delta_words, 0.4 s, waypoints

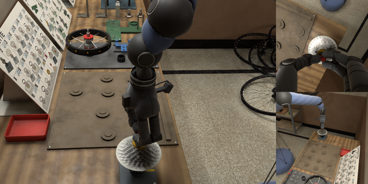R 30 576 542, 1 100 0, 42 0 -91, 3, tips 0 -14 158, 15 11 160, -15 11 160. Base. Camera 728, 3 62 79, 100 -4 0

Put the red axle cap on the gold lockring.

R down 4 away 1 close 2t500503499i500498499m500498499 B500500500
